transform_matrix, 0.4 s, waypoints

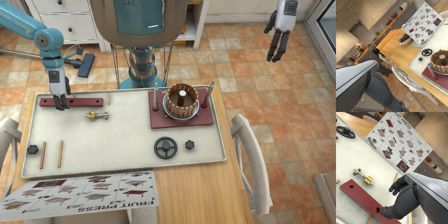R 434 -289 81, 0 0 -100, 100 -6 0, 45, tips 15 17 125, 21 77 126, 4 77 126. L 424 390 329, 0 0 -100, -98 17 0, 96, tips 15 12 123, 21 -106 124, 4 -106 125. Base. Camera 932 -12 860, -47 10 -88, 10 99 6
right matrix: 0.059 0.998 -0.002 0.434 0.998 -0.059 0.001 -0.289 0.001 -0.002 -1.000 0.081; gripper: 0.045; thumb: 0.015 0.017 0.125; index: 0.021 0.077 0.126; middle: 0.004 0.077 0.126
left matrix: -0.173 -0.985 0.002 0.424 -0.985 0.173 0.003 0.390 -0.003 -0.001 -1.000 0.329; gripper: 0.096; thumb: 0.015 0.012 0.123; index: 0.021 -0.106 0.124; middle: 0.004 -0.106 0.125
base: 0.000 0.000 0.000

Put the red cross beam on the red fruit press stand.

right matrix: 0.063 0.998 -0.002 0.429 0.998 -0.063 0.000 -0.287 -0.001 -0.002 -1.000 0.077; gripper: 0.044; thumb: 0.015 0.018 0.125; index: 0.021 0.076 0.126
left matrix: -0.173 -0.985 0.002 0.424 -0.985 0.173 0.003 0.391 -0.003 -0.001 -1.000 0.329
